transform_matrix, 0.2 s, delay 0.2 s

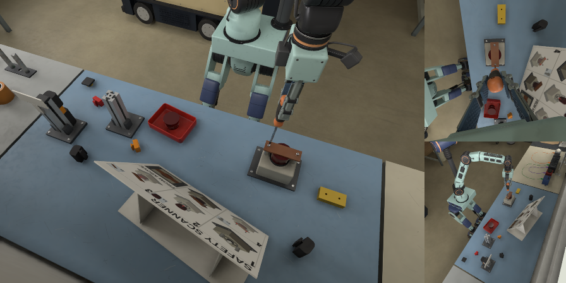R 489 246 1106, 0 0 -100, 97 24 0, 32. Base. Camera 922 234 1573, -49 -20 -84, -37 93 0
matrix: -0.239 0.971 0.004 0.489 0.971 0.239 0.000 0.246 -0.001 0.004 -1.000 1.106; gripper: 0.032
base: 0.000 0.000 0.000

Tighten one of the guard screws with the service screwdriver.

matrix: -0.899 0.438 0.004 0.486 0.439 0.899 0.002 0.245 -0.003 0.004 -1.000 1.108; gripper: 0.000
